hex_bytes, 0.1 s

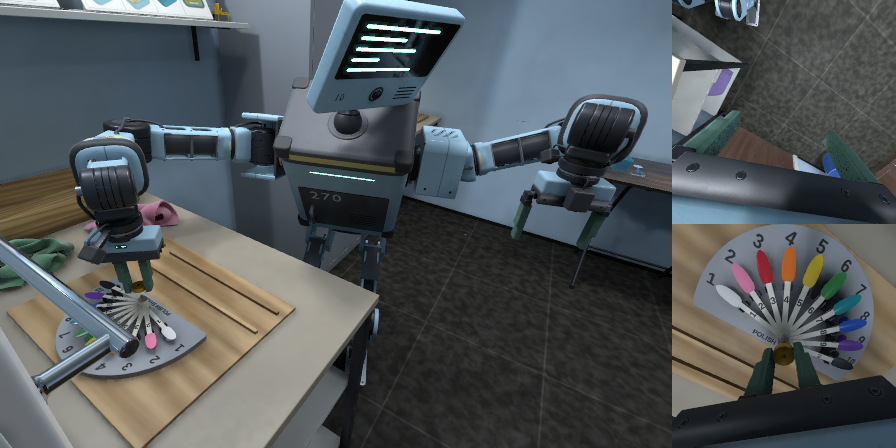R -356 460 513, 0 100 0, -98 0 -22, 25. L 431 317 547, 0 100 0, 98 0 -17, 110. Base. Camera 548, 3 50 87, 100 -7 0

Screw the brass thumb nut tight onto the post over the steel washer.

8007FD805800800800FFF800800800800800800000800800800
